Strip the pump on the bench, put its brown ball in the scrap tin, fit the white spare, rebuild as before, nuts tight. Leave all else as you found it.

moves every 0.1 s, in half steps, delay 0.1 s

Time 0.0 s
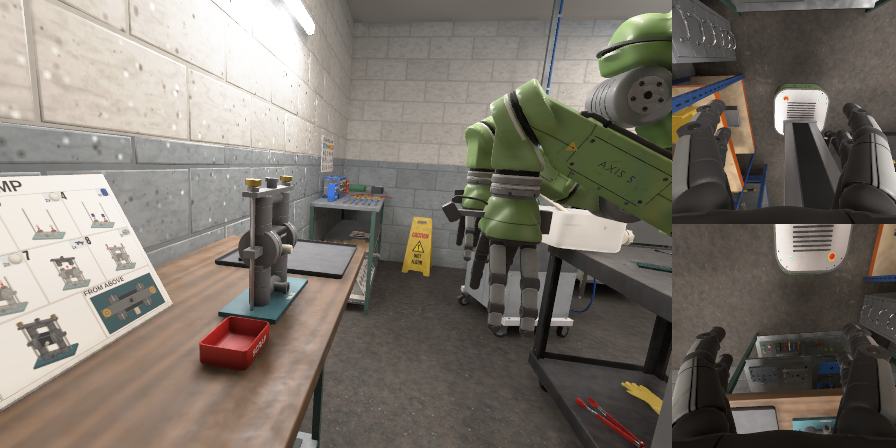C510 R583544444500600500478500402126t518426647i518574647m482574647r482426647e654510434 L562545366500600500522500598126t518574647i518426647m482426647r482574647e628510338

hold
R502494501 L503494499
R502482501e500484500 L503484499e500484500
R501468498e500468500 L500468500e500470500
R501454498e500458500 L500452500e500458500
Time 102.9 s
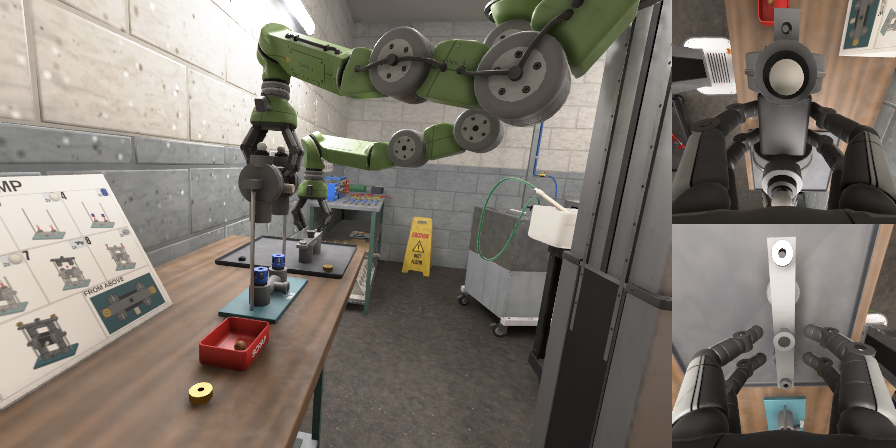C510 R483552519500600500598500482044t519470646i518530646m482530646r482470647e550488479 L466507434499600493402500517047t518531646i518468646m482468646r482531646e528461393

L505504498
L503504497
L503502497
L503498497
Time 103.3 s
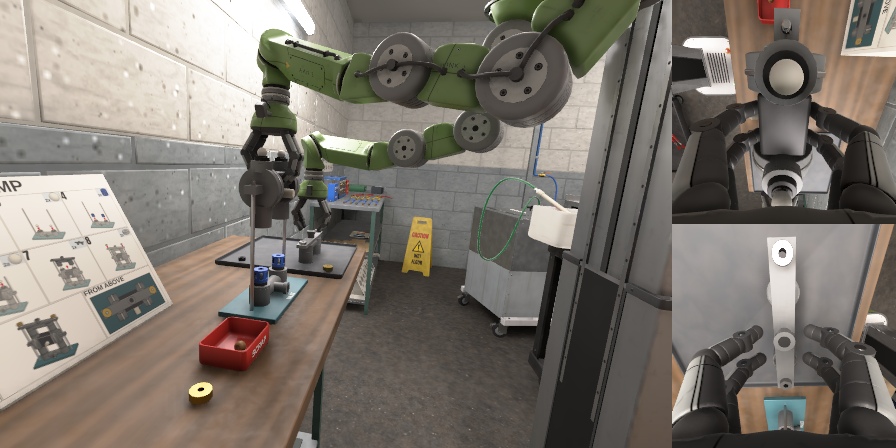C510 R483552519500600500598500482044t519470646i518530646m482530646r482470647e549488479 L466509434499600493401500517047t518531646i518468646m482468646r482531646e528463393

hold
hold
hold
hold
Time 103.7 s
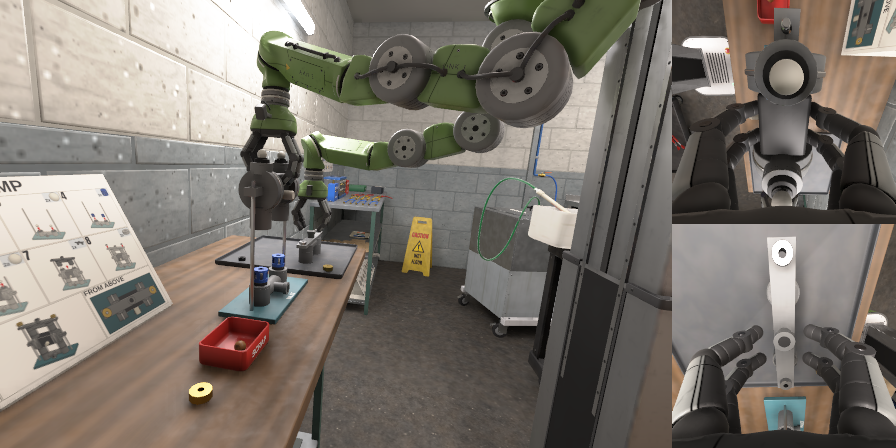C510 R483552519500600500598500482044t519470646i518530646m482530646r482470647e550488479 L466510434499600493401500517047t518531646i518468646m482468646r482531646e528464393

R503508497 L504508495
R503520497 L504526495
R503530497 L504546495
R503532497 L503552497
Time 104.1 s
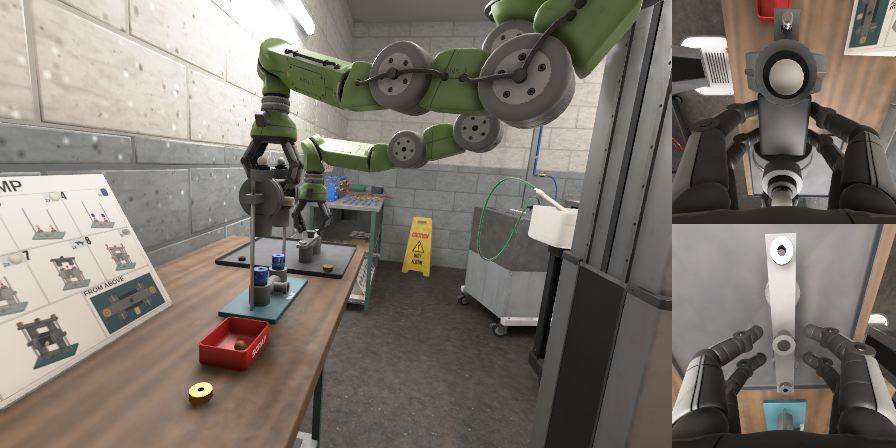C510 R483555519500600500598500482044t519470646i518530646m482530646r482470647e549489479 L466515434499600493401500517047t518531646i518468646m482468646r482531646e529466392

R503530497 L503558497
R503524497 L503556497
R505514498 L503544497
L504532495
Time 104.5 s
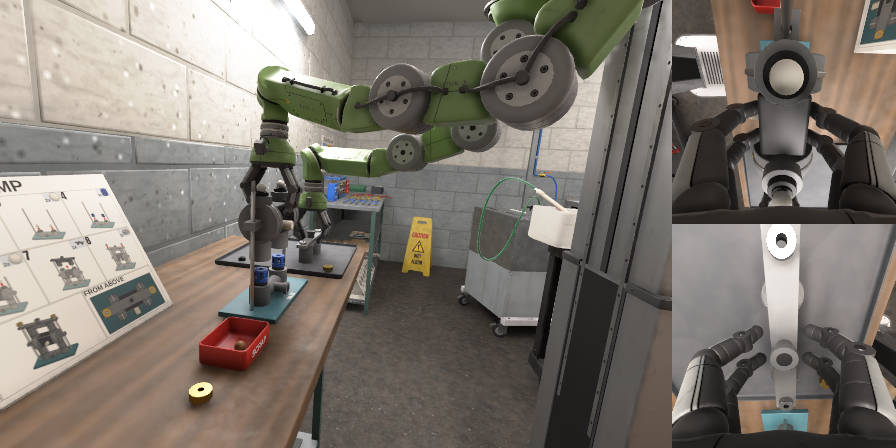C510 R483561519500600500598500482044t519470646i518530646m482530646r482470647e549491479 L466528434499600493401500517047t518531646i518468646m482468646r482531646e529474392

L503518497
L504512495
L503504497
hold
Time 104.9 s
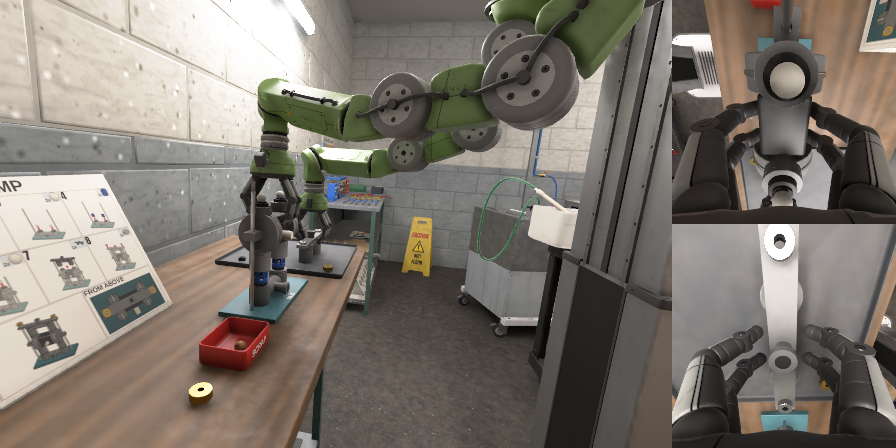C510 R483561519500600500598500482044t519470646i518530646m482530646r482470647e549491479 L466532434499600493401500517047t518531646i518469645m482468646r482531646e529477392

hold
Li499550473m499550476r499450472
hold
L504502495
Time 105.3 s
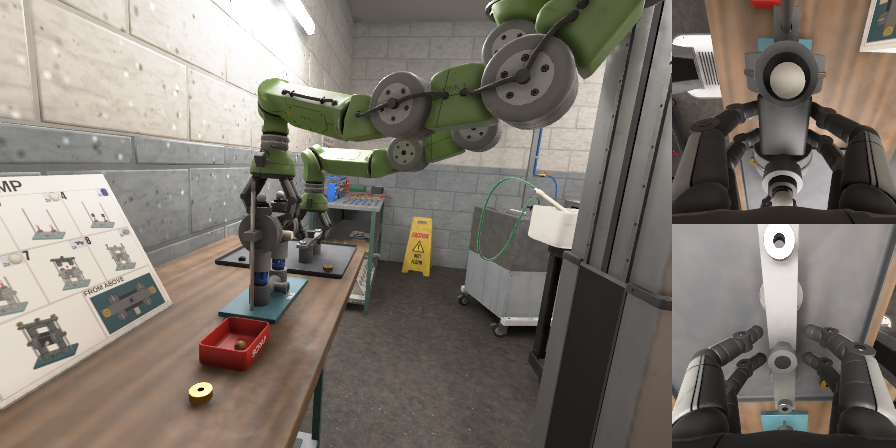C510 R483562519500600500598500482044t519470646i518530646m482530646r482470647e549491479 L466532434499600492401500517047t518531646i518469645m482468646r482531646e529476392

L504496495
L504488495
L502482495
L502478496502500501500i499550472m499550475r499450472
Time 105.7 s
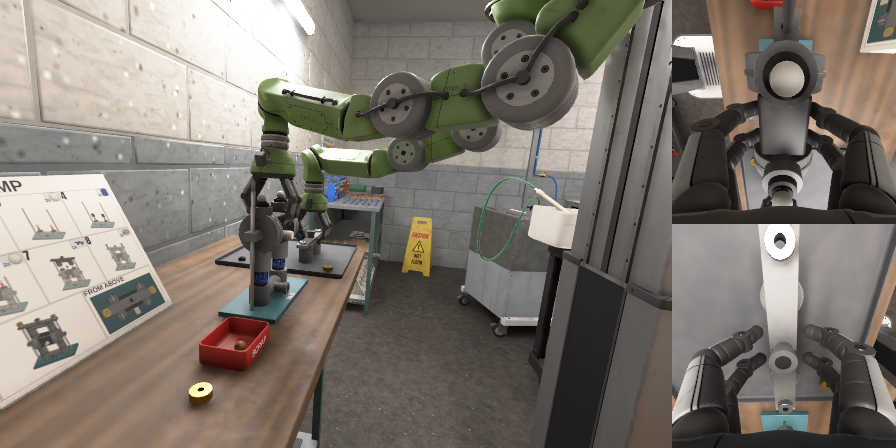C510 R483562519500600500598500482044t519470646i518530646m482530646r482470647e549491479 L467532434499600492401501517047t518531646i518469645m482468646r482531646e529476392

L503478499i499550472m499550475r499450472
Li499550472m499550475r499450472
L505488498i499550472m499550475r499450472
Li499550472m499550475r499450472
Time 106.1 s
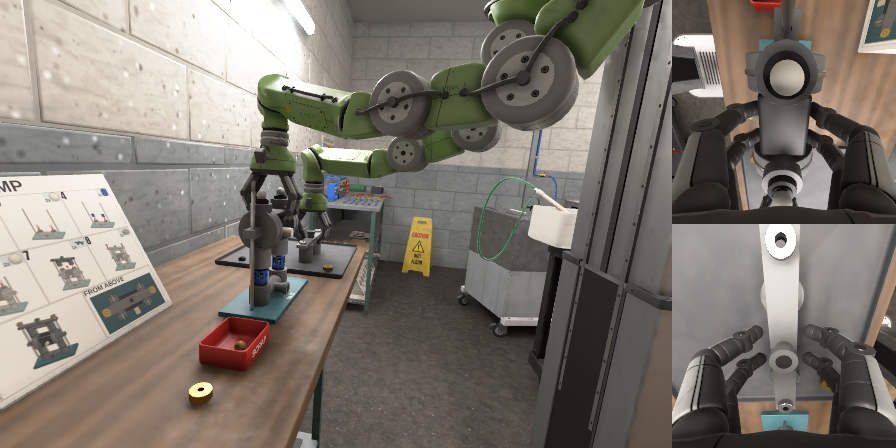C510 R483561519500600500598500482044t519470646i518530646m482530646r482470647e549491479 L467530434499600493401500517047t518531646i518469645m482468646r482531646e530476392

Li499550472m499550475r499450472
Li499550472m499550475r499450472
Li499550472m499550475r499450472
Li499550472m499550475r499450472
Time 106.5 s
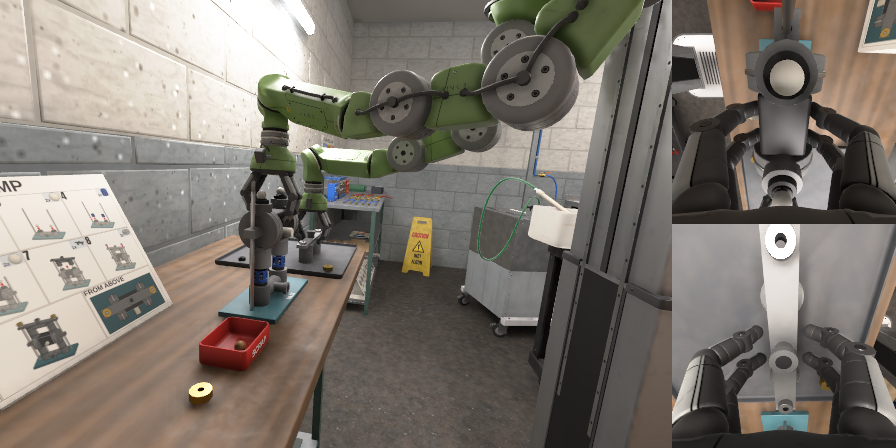C510 R483562519500600500598500482044t519470646i518530646m482530646r482470647e549491479 L466530434499600493401500517047t518531646i518469645m482468646r482531646e530476392

L503490497i499550472m499550475r499450472
Li499550472m499550475r499450472
L503488497i499550472m499550475r499450472
L503490497i499550472m499550475r499450472
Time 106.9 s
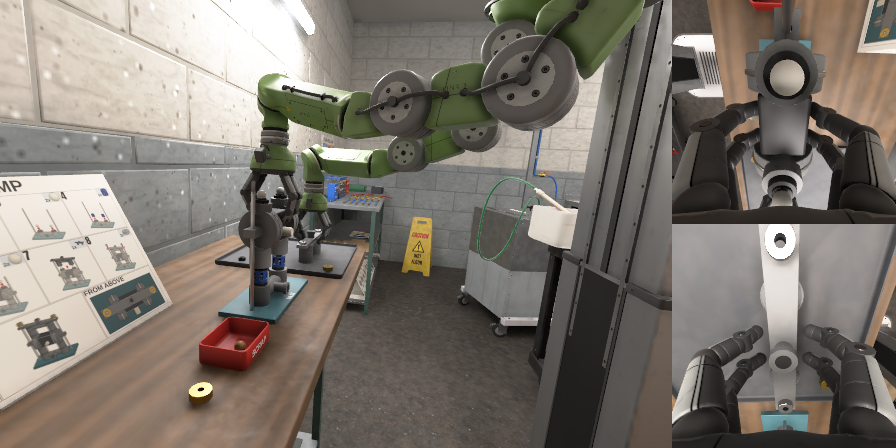C510 R483561519500600500598500482044t519470646i518530646m482530646r482470647e549491479 L467530434499600493401500517047t518531646i518469645m482468646r482531646e530476392

Li499550472m498550475r499450472
Li499550472m498550475r499450472
Li499550473m498550475r499450472
Li499550473m498550475r499450472
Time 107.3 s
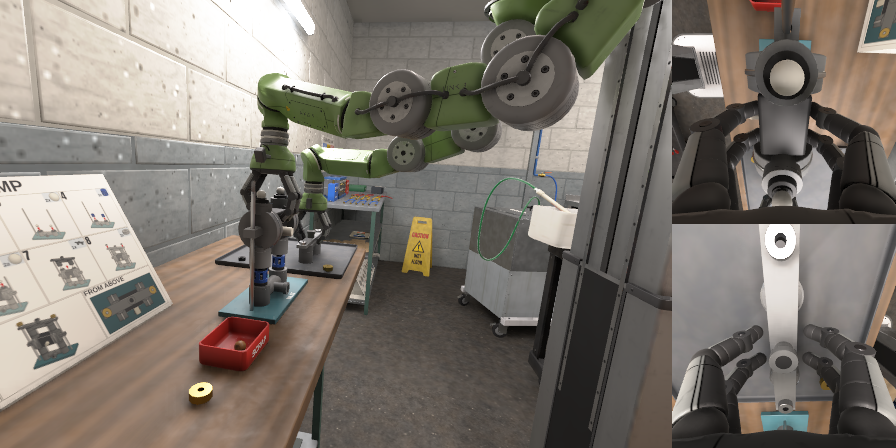C510 R483562519500600500598500482044t519470646i518530646m482530646r482470647e549491479 L466530434499600493401500517047t518531646i518469645m482468646r482531646e529476392

L503494497502500501500i499550472m498550475r499450472
L503496497i498550472m498550475r498450472
L503498497i498550473m498550475r498450472
L503498497i498550473m498550475r498450472
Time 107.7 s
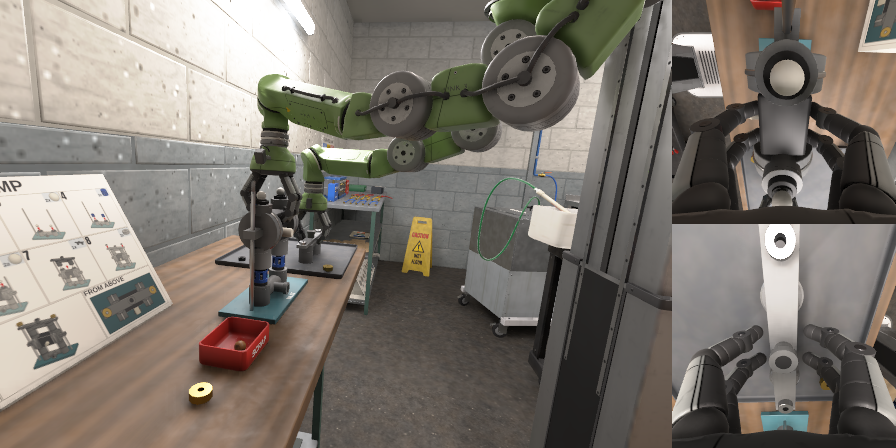C510 R483562519500600500598500482044t519470646i518530646m482530646r482470647e549491479 L466531434499600493401500517047t518531646i518469645m482468646r482531646e530476392

L503500497i498550473m498550475r498450472e497494501
L503500497i498550473m498550475r498450472e497494501
L503498497i498550473m498550475r498450472e495496502
L503500497t501466486i498550473m498550475r498450472e495500502
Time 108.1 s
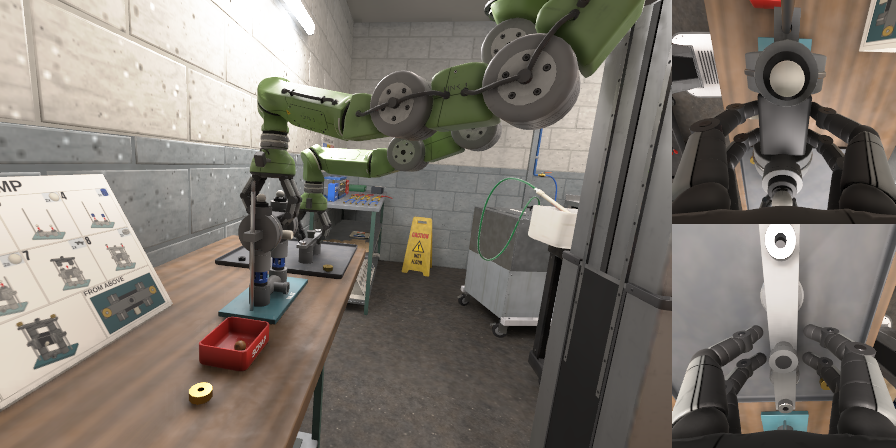C510 R483562519500600500598500482044t519470646i518530646m482530646r482470647e549491479 L466532434499600494401500517047t518531646i518469645m482468646r482531646e530476392

L503502497i498550473m498550475r498450472e497500501
Li498550473m498550475r498450472e498500499
Li498550473m498550476r498450472
Li498550473m498550476r498450472
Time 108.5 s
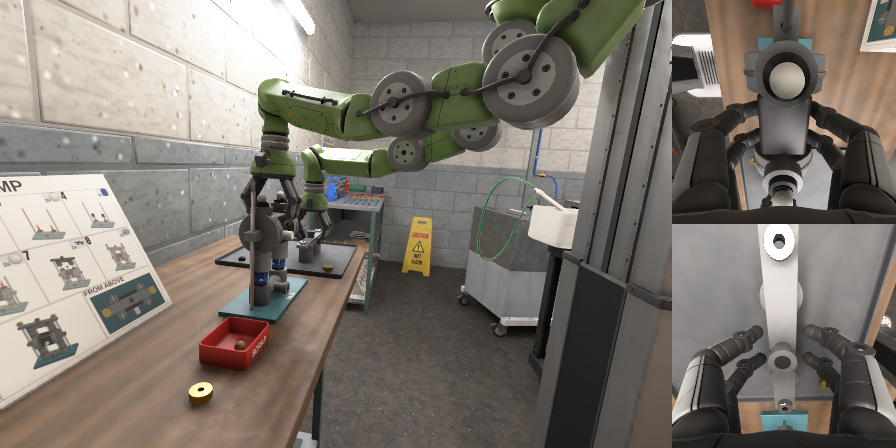C510 R483561519500600500598500482044t519470646i518530646m482530646r482470647e549491479 L467532434499600493401500517047t519531646i518468645m482468646r482531646e529476392

Li498550473m498550475r498450472
L502496495i498550473m498550475r498450472
L502488495i498550473m498550475r498450471
L502480495i498550473m498550475r498450472
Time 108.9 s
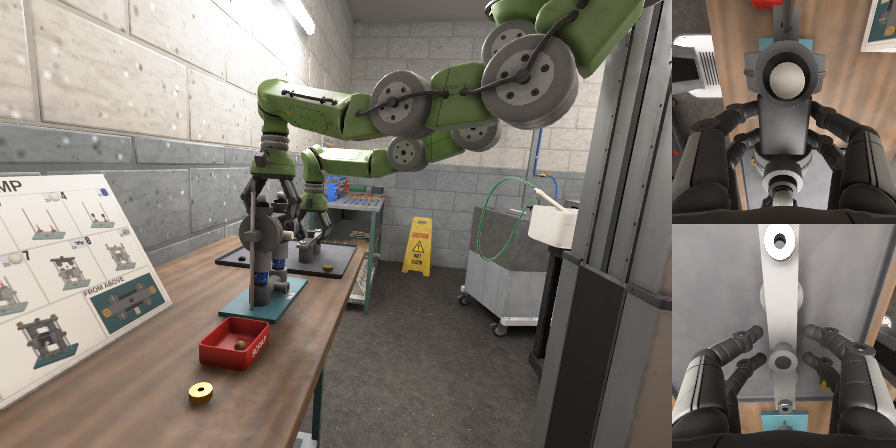C510 R483562519500600500598500482044t519470646i518530646m482530646r482470647e549491479 L467532434499600492402501517047t519531646i518469645m482468646r482531646e529476392

L503478497i498550473m498550475r498450472
L503476499i498550473m498550476r498450472
Li498550473m498550476r499450472
Li499550473m498550476r499450472
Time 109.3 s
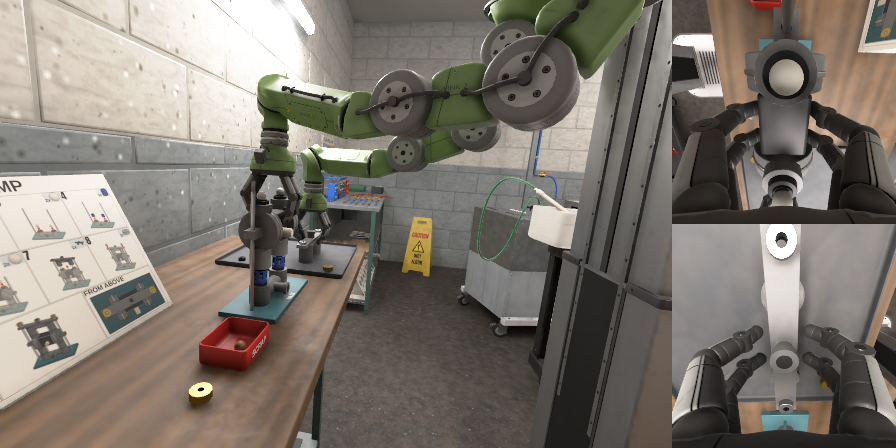C510 R483562519500600500598500482044t519470646i518530646m482530646r482470647e549491479 L466530434499600493401500517047t519531646i518468645m482468646r482531646e530476392

Li499550473m498550476r499450472
Li499550473m498550475r499450472
Li499550473m499550475r499450472
Li499550473m499550475r499450472
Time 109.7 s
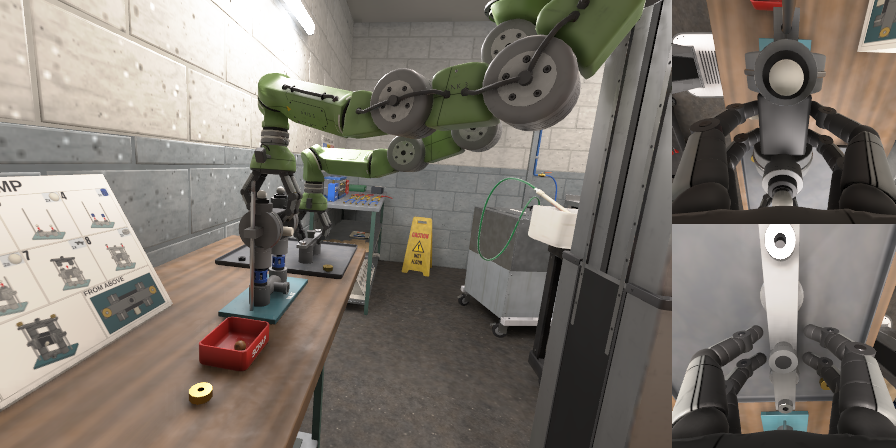C510 R483562519500600500598500482044t519470646i518530646m482530646r482470647e549491479 L467530434499600493401500517047t519531646i518468645m482468646r482531646e530475392

Li499550473m499550476r499450472
Li499550473m499550476r499450472
L503492497i499550473m499550475r499450472
L503494497498500499500i499550473m499550475r499450472
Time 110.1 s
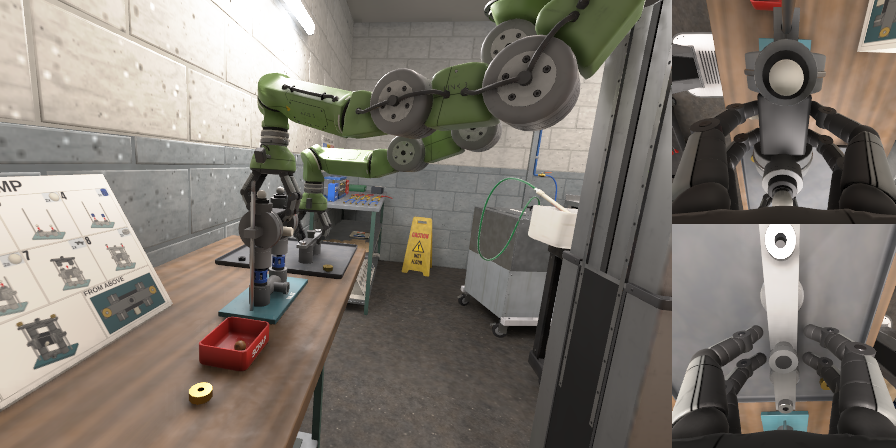C510 R483561519500600500598500482044t519470646i518530646m482530646r482470647e549491479 L467530434499600494401500517047t519531646i518468645m482468646r482531646e530475392

L503498497i499550473m499550475r499450472
L503500497i499550473m499550475r499450472
L503500497i499550473m499550475r499450472
L503498497i499550473m499550475r499450472
